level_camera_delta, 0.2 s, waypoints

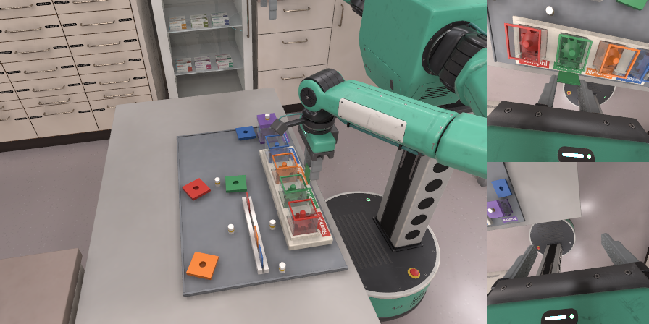R 65 399 1199, 0 100 0, -19 0 98, 110. L 140 582 639, -1 100 -1, -16 1 99, 35. Base. Camera 716, -2 66 75, 100 3 0

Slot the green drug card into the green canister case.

R499501500 L500524499501500499495 B500500500
